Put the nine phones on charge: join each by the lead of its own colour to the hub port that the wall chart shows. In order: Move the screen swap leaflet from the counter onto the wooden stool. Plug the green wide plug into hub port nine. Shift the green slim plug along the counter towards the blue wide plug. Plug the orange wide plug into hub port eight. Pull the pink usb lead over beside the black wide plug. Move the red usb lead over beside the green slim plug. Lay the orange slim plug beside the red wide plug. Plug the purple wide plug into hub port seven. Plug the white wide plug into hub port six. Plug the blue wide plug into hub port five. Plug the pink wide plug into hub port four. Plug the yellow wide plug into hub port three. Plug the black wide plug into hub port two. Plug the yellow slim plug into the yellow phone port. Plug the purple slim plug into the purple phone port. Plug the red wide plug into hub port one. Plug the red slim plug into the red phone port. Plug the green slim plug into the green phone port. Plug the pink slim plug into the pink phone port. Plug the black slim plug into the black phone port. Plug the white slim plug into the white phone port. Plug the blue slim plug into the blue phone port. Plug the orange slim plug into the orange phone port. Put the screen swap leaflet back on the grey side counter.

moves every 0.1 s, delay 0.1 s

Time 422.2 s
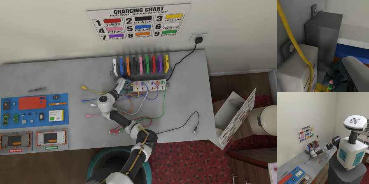C580 R490805313584553509492495600004t517533606i518560609m507545563r490543556l478542551e506753232

R499507499500509502500
R499507499499504502500
R500507498499496501500
R500507498499490500500
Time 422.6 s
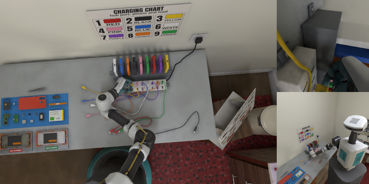C580 R490805313583555506497494600004t517533607i518560609m507545563r490543556l478542551e504754232

R500507497499488500500
R501507497499494500500
R500506498499502500500
R500506498499506500500
